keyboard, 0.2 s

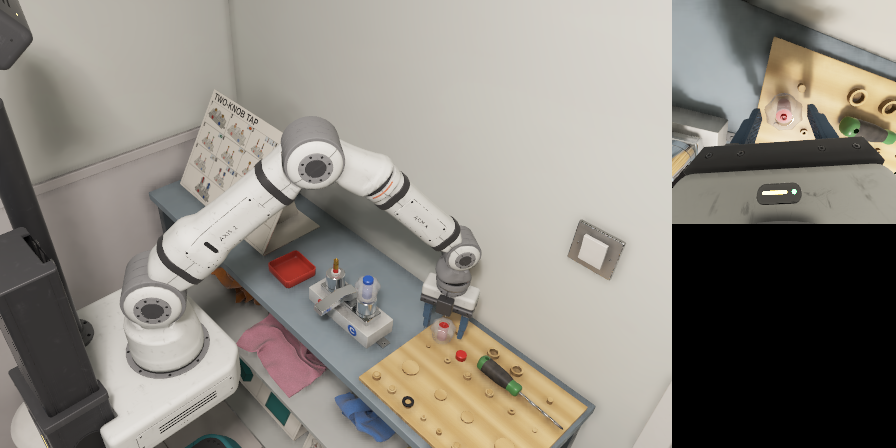R 256 976 888, 0 100 0, 90 0 -44, 66. Base. Camera 1873, 1 62 79, 100 -2 0

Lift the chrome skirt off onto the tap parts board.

> a6 r31 w3 e1 x14
